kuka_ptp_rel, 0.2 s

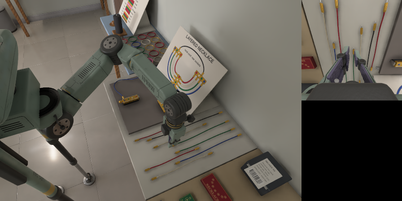R joints -35 109 88 111 71 86 -79, 644 -173 882, 0 1 -100, -5 100 1, 14. Torso joints 609. Base. Camera 441 -496 1593, 21 61 -77, 94 -35 -2

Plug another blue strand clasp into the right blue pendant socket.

PTP_REL {A1 6.72, A2 -0.97, A3 3.04, A4 -2.90, A5 1.53, A6 -1.52, A7 -3.16}
